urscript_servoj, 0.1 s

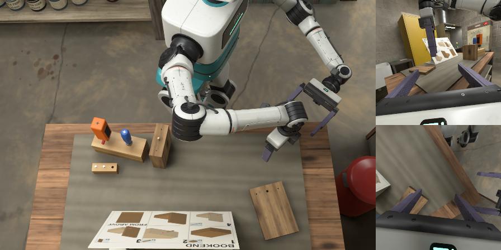R joints -44 133 44 103 -62 76 58, 448 -279 154, -1 0 -100, 30 95 0, 109. L joints 53 10 -60 55 140 -69 85, 475 -136 109, -28 -96 0, -96 28 0, 128. Torso joints 384. Base. Camera 433 -804 1401, -21 33 -92, 88 47 -3
servoj([-0.7723, 2.3261, 0.7687, 1.8032, -1.0855, 1.3221, 1.0125]) # right
rq_move(39) # right
servoj([0.9211, 0.1799, -1.0486, 0.9675, 2.4468, -1.2107, 1.4778]) # left
rq_move(0) # left
set_torso([0.384])
set_base([0.000, 0.000, 0.0000])

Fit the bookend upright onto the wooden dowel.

servoj([-0.7961, 2.2704, 0.6998, 1.7179, -1.1259, 1.3010, 1.0692]) # right
rq_move(2) # right
servoj([0.9218, 0.1795, -1.0484, 0.9667, 2.4473, -1.2117, 1.4782]) # left
set_base([0.000, 0.000, 0.0002])
